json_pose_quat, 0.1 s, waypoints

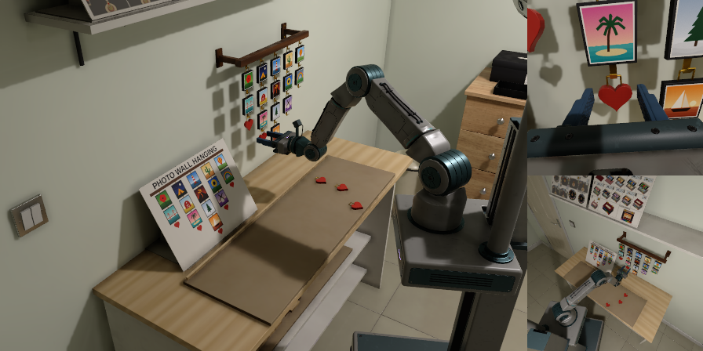R 643 -441 212, 90 -43 -3, -43 -90 1, 59. Base. Camera 388 1290 1061, 13 -85 -50, -99 -14 -1
{"arm": {"position": [0.643, -0.441, 0.212], "rotation": [0.156, 0.700, -0.156, 0.679], "gripper": 0.059}, "base": [0.000, 0.000, 0.000]}

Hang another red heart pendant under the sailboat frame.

{"arm": {"position": [0.610, -0.425, 0.212], "rotation": [0.156, 0.701, -0.156, 0.678]}}
